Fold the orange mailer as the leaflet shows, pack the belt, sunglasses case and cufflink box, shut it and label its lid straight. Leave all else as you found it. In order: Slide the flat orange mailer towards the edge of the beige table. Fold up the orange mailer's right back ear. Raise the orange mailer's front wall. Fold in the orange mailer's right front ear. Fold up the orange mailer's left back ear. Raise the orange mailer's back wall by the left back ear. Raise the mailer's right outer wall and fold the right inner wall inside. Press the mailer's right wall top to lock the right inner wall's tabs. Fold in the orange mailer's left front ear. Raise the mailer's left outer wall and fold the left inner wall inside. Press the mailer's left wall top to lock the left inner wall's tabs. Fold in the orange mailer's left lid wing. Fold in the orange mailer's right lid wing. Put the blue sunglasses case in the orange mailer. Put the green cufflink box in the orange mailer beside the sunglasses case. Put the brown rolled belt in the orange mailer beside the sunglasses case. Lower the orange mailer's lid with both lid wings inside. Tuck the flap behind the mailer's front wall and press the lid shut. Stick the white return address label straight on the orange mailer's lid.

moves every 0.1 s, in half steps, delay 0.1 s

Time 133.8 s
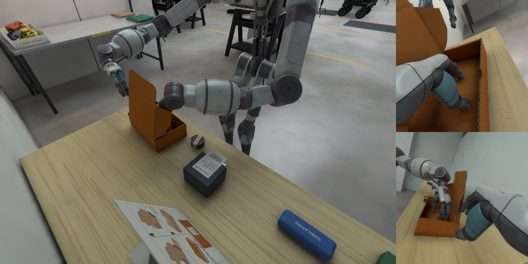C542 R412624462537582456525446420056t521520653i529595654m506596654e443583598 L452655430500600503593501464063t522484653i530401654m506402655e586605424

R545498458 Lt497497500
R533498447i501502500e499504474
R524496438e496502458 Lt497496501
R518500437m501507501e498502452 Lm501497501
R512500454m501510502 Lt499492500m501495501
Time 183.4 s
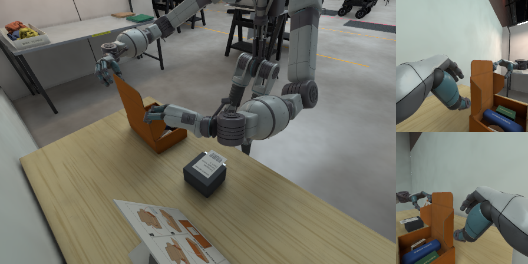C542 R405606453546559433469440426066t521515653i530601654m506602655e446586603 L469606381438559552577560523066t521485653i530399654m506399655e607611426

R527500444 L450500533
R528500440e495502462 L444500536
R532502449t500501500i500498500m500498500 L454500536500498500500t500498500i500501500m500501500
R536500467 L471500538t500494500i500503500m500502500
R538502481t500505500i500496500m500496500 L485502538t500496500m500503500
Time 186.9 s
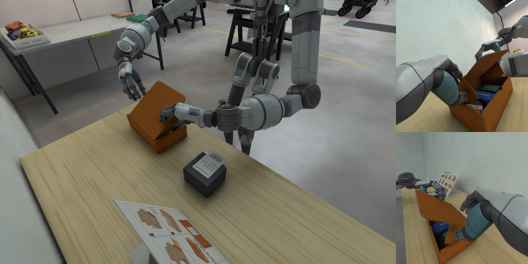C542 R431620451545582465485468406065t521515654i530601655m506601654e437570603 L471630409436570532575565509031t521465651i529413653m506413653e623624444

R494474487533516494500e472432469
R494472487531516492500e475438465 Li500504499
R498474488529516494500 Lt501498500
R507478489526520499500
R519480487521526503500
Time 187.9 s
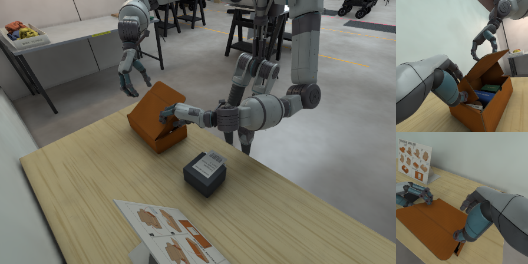C542 R437610446537591483445507417069t521513654i530603655m506603654e427544592 L471630409436570532575565509031t521465651i529414653m506413653e623624444

R543496492506532513500e500502472
R546512496505526509500e502514471
R543528504505516505500e503522479 L502494488497502496500t501500500i500501500m500498500
R532542512e505524495 L507486465491508491500t501507501i500496501m500494501
R520542515e505522505 L502474451484516488500t501516502i500488502m500489501
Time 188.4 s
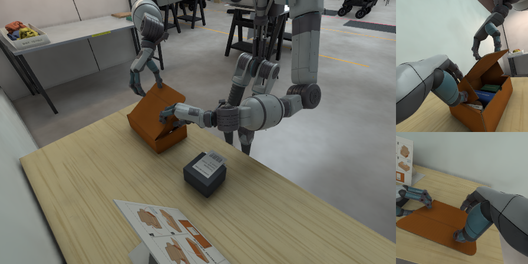C542 R448611445524595480425505434069t521513654i530603655m506603654e427546586 L471630408437570532576564509031t522465651i529414653m506413653e623624443

R518542514500500500500e505520509 L486468453482520484500t500520502i500484501m500487501
R516552516e507526507 L469482468479522481500t499519501i500484500m500487500
R514546512e507524507 L453486482478524483500t499512500m500491500
R512548513e507524507 L443500499477524481500
R512550513e507526505 L435510511477524481500t500503500
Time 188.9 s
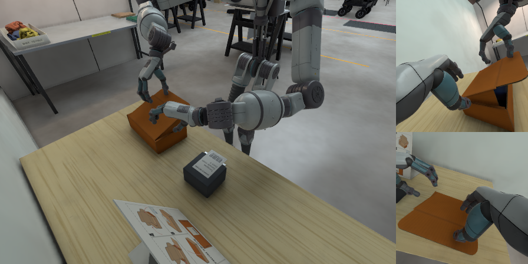C542 R453622448524595480425505434069t521514654i530603655m506603654e429552588 L467624398453583528583553484071t521488653i530396654m506396654e611611426

R509546509t500498499e507524505 L429508513475522481500
R507550507e508524503 L429512515477522481500
R505538505 L431512515477522481500
L429510515478524483500
R502506500t500501500 L429514515478524483500
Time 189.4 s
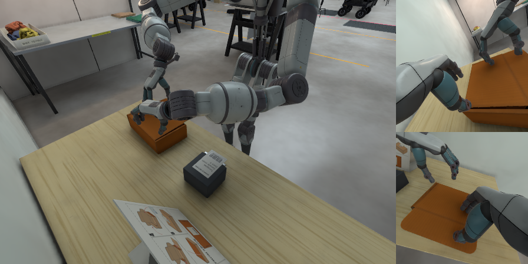C542 R455634450524595480425505434071t521512653i530603655m506604654e431558589 L449628401474595518584531456076t521491653i530394654m506394654e586600418

Rt500501501m499499500 L429514515475522481500
L432514517475522481500
L434516517478522483500
R500502502 L450536521482516488500
L477570527491508495500
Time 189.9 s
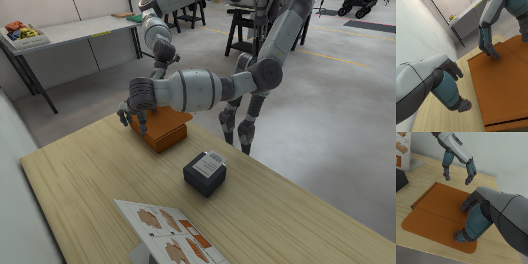C542 R456635450523595480425505434070t521513653i530603655m506603654e431558588 L432633405492600501575506435076t521491653i530394654m506394654e557585420

Rm500499501 L503576526
L515542520
L511508511
L507502507
hold
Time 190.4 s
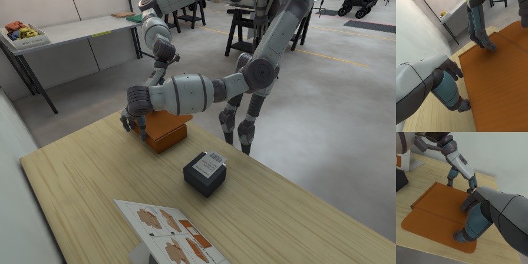C542 R455635450523595480425504434070t521513654i530603655m506603655e431558589 L431645410494600497573502432076t521491653i530394654m506394654e555589425

hold
hold
R504510503491500509500t500497500i500503500m499503500
R507516507483500520500t500498500i500502500m499502500
R509520509479500523500t500497500i500503500m500505500
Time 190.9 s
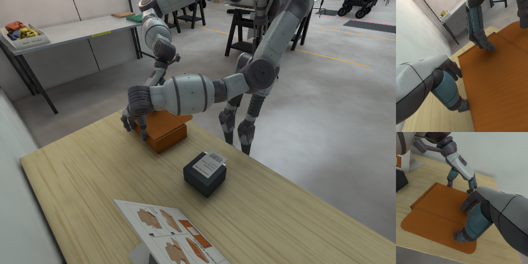C542 R455635450520595477425501434070t521512654i530603655m506602655e432560590 L431645411495600497573502432076t521491653i530394654m506394654e556589425

R505520507479500523500m500505500
R503520506477500525500t500497500m500505500e520544526
R502520502477500525500
R504520501477500525500m500499500 Lt501500500
R502518500475500525500t498497499
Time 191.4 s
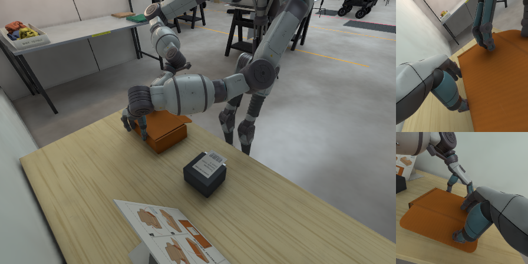C542 R456638451500591459428471437076t523511654i530606655m506608654e436571597 L431646411495600498573502432076t521491653i530394654m506394654e556589424

R500520500475500527500
R498516500479500523500t498496499i500503499m500502500
R500500500495502505500t498494500i500504500m500503500e504506503
R500484502510502487500m500503500
R498462498519500477500t498497500
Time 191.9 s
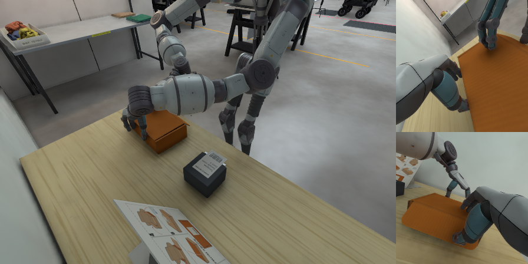C542 R457640452486583446434452443082t522506653i530608654m506609654e442580601 L431645411495600497573502432076t521491653i530394654m506394654e556589424

R500452498523500475500t499504500i500498500m500498500
R502440498521500479500t500506501i500499500m500499500e467434480
R504438501516500484500t501516501i499492500m500495500e472440486
R517442510503500496500t502526499i499485499m500492499e486466502
R531450518493500509500t502526498i499484499m500490499e500496514
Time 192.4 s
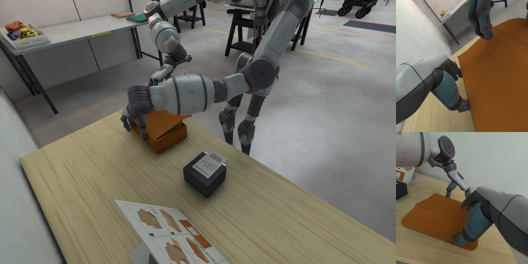C542 R458627452502592461427475437079t521509653i530608655m506608654e434565597 L431645411494600497573502432076t521491653i530394654m506394654e556589425

R539452519486498516500t500492500i500504500m500502500e505508520
R537454517486498516500m500505501e506510515
R524472511491500511500e503508510
hold
hold
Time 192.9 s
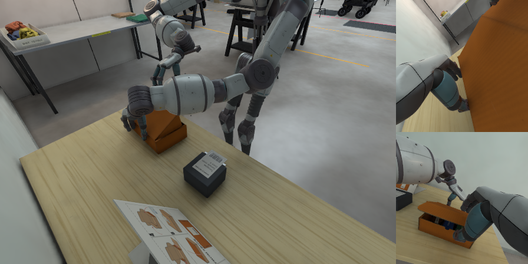C542 R465616456493588454430463439074t521511654i529605655m506606655e435566601 L431645411495600497573502432076t521491653i530394654m506394654e556589425

hold
R484478488
R473460475
R473472475
R482500482
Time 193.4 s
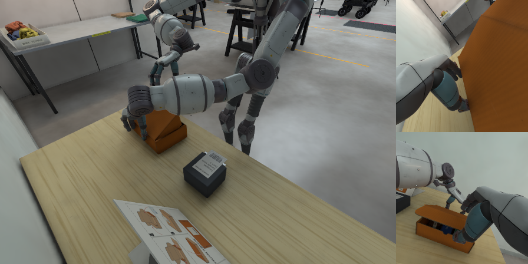C542 R462611454493588453430462439076t521509654i529606655m506606655e434564599 L431645411494600497573502432076t521491653i530394654m506394654e556589424

R489518489e499502494 L500502500
R495522495e502504498
R496530497e504512499
R493538495e506518499
R489544489t500503500e505520495
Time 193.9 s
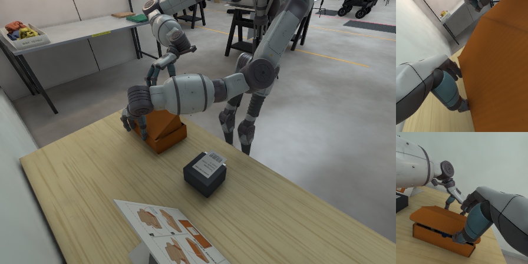C542 R460615451493588454430463439079t521507653i529606655m506606655e434564598 L431645411494600497573502432076t521491653i529394654m506394654e556589425

R479542481498500500500t500505500e507518491
R473546475t500507500e506518487
R466542470t500510500e506516481 Li501499501
R461534465t501512500e503514477
R459524463t500512500e501510476 Li502499501
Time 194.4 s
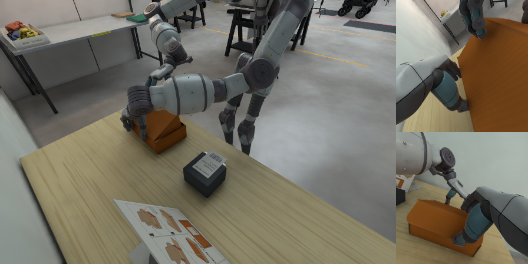C542 R455626446494589454430463439083t521503653i529606655m506606655e435568595 L431645411495600497573502432076t520491653i529394654m506394654e556589425

R471514476t501512500 Lt502500500
hold
Rt500508500 Lt503500501
Li501501500
hold
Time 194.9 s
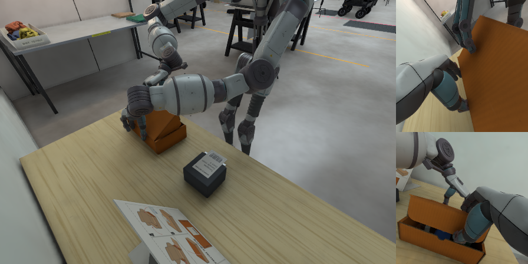C542 R449630441494588453430463439074t522512653i529606655m506606655e435569592 L431645410495600498573502432077t521491653i530393655m506394654e556589424

Rt500504501 Lt502499500i501499499
Rt500503501 Lt501493500i500502500m500502500
Rt500502501 Lt501488499i500505500m500503500
Rt500502500 Lt501485499i500508500m500504500
Rt500501500i500499500m500499500 Lt501492500i500506500m500501500
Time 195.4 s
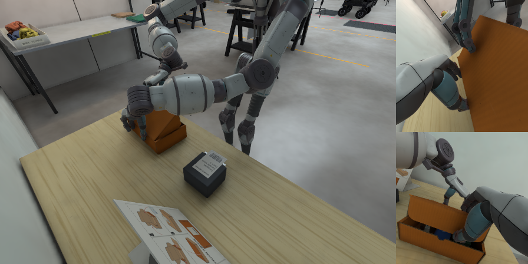C542 R449630441494588453430463439074t522512654i529606655m506606655e435570592 L431645410495600498573502432072t521487653i529394655m506395654e556589424

R497506496 Lt501501500i501503500m500499500
R496510497500498500500t500505500i500497500m500498500 Lt501505500i501500500m500498500
R498512498504498497500 Lt501506500i501499500m500498500
R498508498505500495500 Lt501506500
R500508500507500493500i500499500m500498500 Li501498500
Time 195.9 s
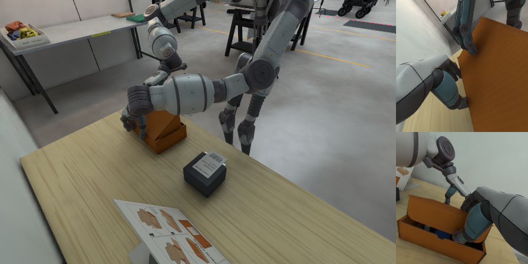C542 R449631441495589454430464438073t522511654i529604655m506606655e435570591 L431645411495600498573502432066t521483653i529397655m506396654e556589424

R500510502507500491500 Lt501504500m500499500
R502512502509500491500 Lt501504500
R504512503509500491500
R515508504514502498500
R529504504519506506500e495490460
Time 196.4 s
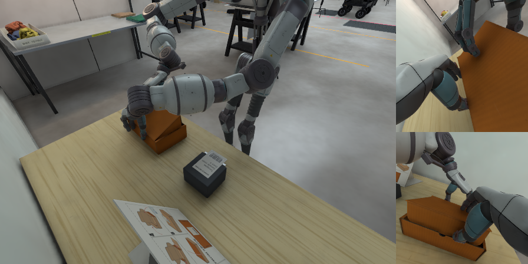C542 R450633442500591459428471436074t521511654i529603655m506608654e434568590 L431645411495600498574502432072t520487653i529395655m506394654e556589424

R541500505522506511500e495492450 Li500499500
R543500506522506513500e499496450
R540504515511504511500e504506471 Lt500502500i500499500m500499500
R535510524503502508500t500497500m500495500
R523512521499500504500m500495500 Li500499500
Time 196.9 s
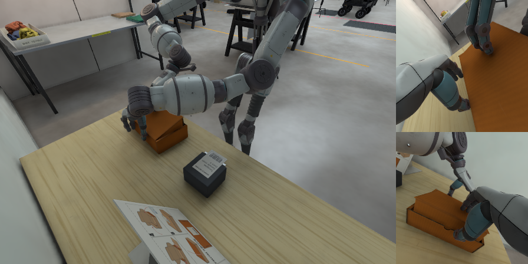C542 R458633444489596473428473436068t522516654i529603655m506607655e434567580 L431645410494600497573502432074t521489653i530395655m506394654e556589424

R507506509m500494500
R500502502
Rm500496499
R502504502
R507512507
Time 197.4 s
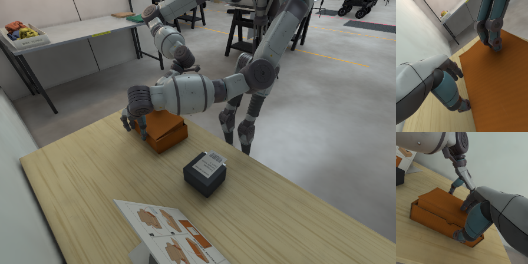C542 R461634447487595472429471436069t522513654i529603655m506603655e435569582 L431645411495600497573502432076t521491653i530394655m506394654e556589424

R512524513
R511530511
R507526505
R502520502m500499500
R502518500e501500496
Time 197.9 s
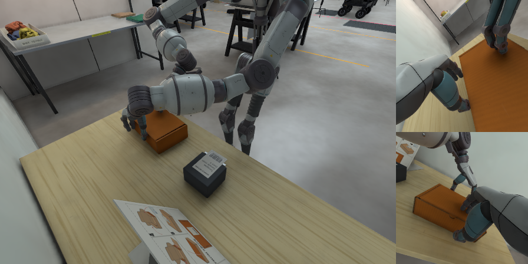C542 R463639449487595472429471436069t522513654i529603655m506602654e436572583 L431645411494600497573502432076t521491653i530394655m506394654e556589424

R500512500e499498496
R500508500502500498500
R500508500m500499501
hold
L497498496
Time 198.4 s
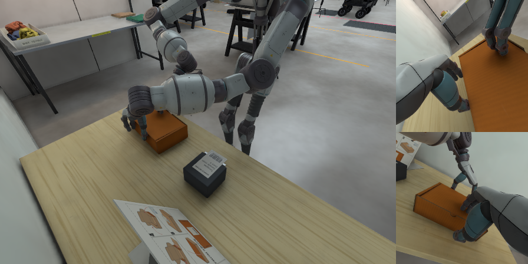C542 R463641449486595472429471436069t522513654i529603655m506603653e436572582 L431645411495600497573502432076t521491653i530394655m506394654e556589425

R500504500 L491490491
R500498500m500499502 L484476486t500498500i500502500m500501500
R498492498 L486456488507492509500t500494500i500505500m500505500
R496486499502498498500t500501500i500499500 L499442492517484518500t500491500i500508500m500508500
R482480498508488497500t500504500i500495500m500496500 L523448493521482523500t500489500i500510500m500511500
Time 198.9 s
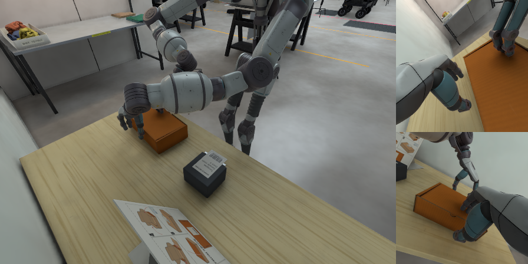C542 R463640449487595472429472436069t522513654i529603655m506602655e436572582 L428640409492600499575506434073t521489653i530396655m506395654e555587424

R464472501514476496500t500507500i501492500m500493499 L543456488522482527500t500489500i500511500m500511500e589546486
R452470502515468494500t500510500i501490500m500490499 L565474485522480527500t500490500i500511500m500511500
R450470503515466494500t500511500i500489500m500489499e471418522 L579488484522480525500t500491500i500511500m500511500
R450472503515466494500t500510500i500495500m500494500e474418514 L588496482524482525500t500492500i500505500m500504500
R450470501517468494500t500503500i500495500m500495500 L590494480524482527500t500498500i500504500m500504500
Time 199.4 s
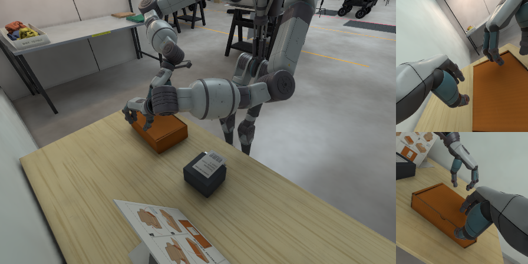C542 R454634450495598481444482420049t522523654i530592655m506592655e431557587 L440629406469594514580534451042t521474653i530412655m506411654e579600421

R452468500517468492500t500503500i500497500 L590492480522480527500t500498500
R452470500515466492500t500503499i500495499 L590496482522480525500i500502500m500501500
R449474499515466494500t500501500i500499500 L589496484524482525500t501492499i500506499m500503500
R451478494516468496500t500501500e490424467 L589496484524482525500t500499500i500501500m500501500
R454486488516466498500e494434456 L589498484522482525500t500496500i500502500m500501500
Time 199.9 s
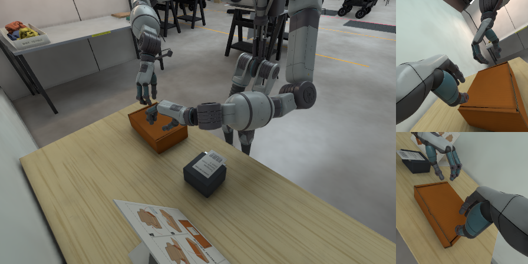C542 R442627451503600496471497404037t522529653i530586654m506587655e426537586 L462626402444580524575560474032t522469653i530417654m506415654e609615430

R457494481514466500500e497454450 L588498482522480525500t499502500i500497500m500499500
R459496477514466500500 L588500482517478524500t500502500i500498500
R459498479514466500500 L586508482511474519500
R459494479514466502500 L584514481504468514500
R461498479514466502500 L582518481499464510500
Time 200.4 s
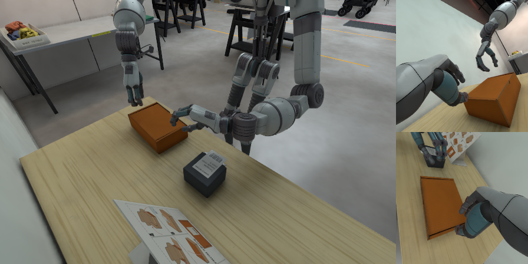C542 R430624446503599510502510400037t522529654i530587655m506587655e425527573 L485625397425562522563578499032t521468653i530416654m506416654e630626448

R463500479514464500500 L582522483497464508500
R461498479512464500500e512514440 L582522481497462508500
R459498479512466502500 L582522479497462508500
R461498479512468502500 L580522481497462508500e530520605
R476502487510478501500 L580522481497462508500e516518607
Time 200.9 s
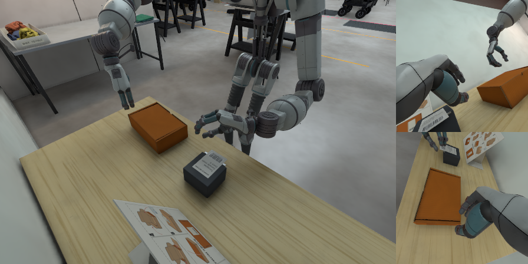C542 R418623441496597522535523409037t522529654i530587655m506587655e429532555 L508629390417554491552583519032t522469653i530416654m506415654e647633478

R491502495504492501500 L580522479495462509500e502518609
L578518482495462509500e501512599
L574524482497462508500e489510596
L535532473497462508500
L488542467495464507500
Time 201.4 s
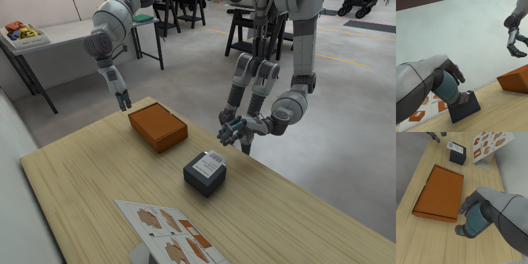C542 R416624440494597525541525413037t522529654i530587655m506587655e429532552 L528634384420548464538587530032t522469653i530416654m506415654e648636499

L473538477497476504500
R498506500
hold
hold
hold
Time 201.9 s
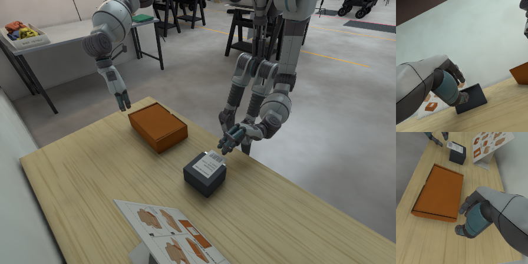C542 R415624440494597525541525412037t522529654i530587655m506587655e429532552 L526640378425544450529589534032t522469653i530416654m506415654e629639511

hold
hold
R498502502 L496502501
R500500502
hold
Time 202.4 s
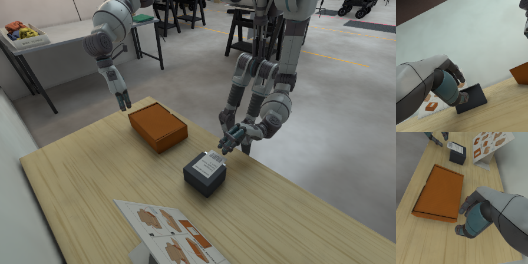C542 R415624440494597525541525412037t522529654i530587655m506587655e429532553 L526640378425544450529589534032t522469653i530416654m506415654e629639511

hold
hold
L484504484t500497500i500502500m500503500
L470506470500498500500t500499500i500501500m500500501
L469504468t500494499i500504499m500501500
